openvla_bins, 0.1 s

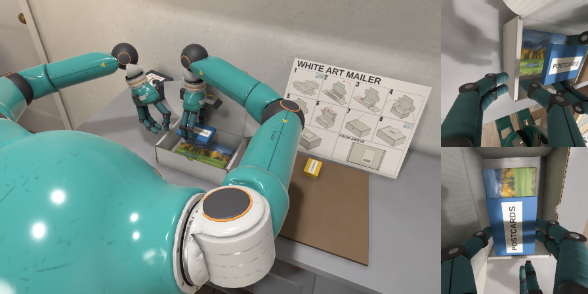R -77 -55 937, -4 75 66, -38 60 -70, 68, tips 0 -45 145, 12 41 146, -12 41 146. L -189 -63 954, 33 81 49, 85 -4 -52, 20, tips 0 19 146, 12 -18 146, -12 -18 146. Base. Camera 1503, 5 -74 -67

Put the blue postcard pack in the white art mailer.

126 137 136 128 128 128 108 128 128 128 128 128 128 128 128 128 128 128 128 128 128 128 41 128 128 128 128 128 128 128 128 128 128 128 128
